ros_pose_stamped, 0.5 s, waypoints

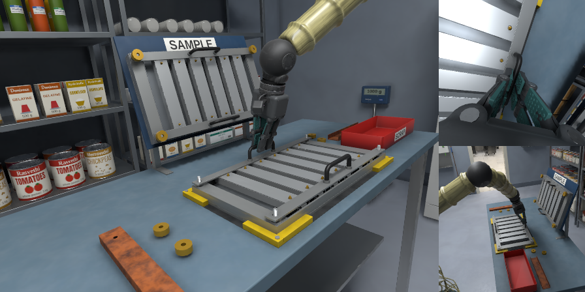R 841 -192 74, 24 -9 -97, 90 -34 26, 9. Base. Camera 577 499 295, 48 -83 -29, -87 -48 -8
pose: {position: {x: 0.8411, y: -0.1920, z: 0.0740}, orientation: {x: 0.815, y: 0.564, z: 0.076, w: 0.106}}
gripper: {position: 0.0090}
base: {forward: 0.0000, left: 0.0000, turn_left: 0.000}

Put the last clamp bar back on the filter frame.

pose: {position: {x: 0.8401, y: -0.1924, z: 0.0737}, orientation: {x: 0.815, y: 0.564, z: 0.076, w: 0.106}}
gripper: {position: 0.0230}
